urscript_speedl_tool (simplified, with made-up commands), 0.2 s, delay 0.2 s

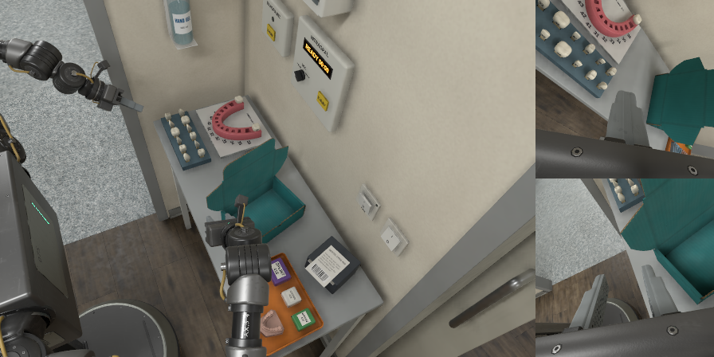R -81 874 511, -36 63 69, 93 20 30, 40. L -363 861 901, 76 63 15, 59 -58 -57, 0. Base. Camera 1122, 4 80 60, 100 -5 0

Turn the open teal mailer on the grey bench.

right: speedl(in_tool([-0.119, 0.138, 0.083, 0.27, -0.06, -0.59]), a=5)
right: rq_move(162)
left: speedl(in_tool([-0.077, 0.074, 0.104, -0.17, -0.32, -0.56]), a=5)
left: rq_move(255)
set_base([0.000, 0.000, 0.00])
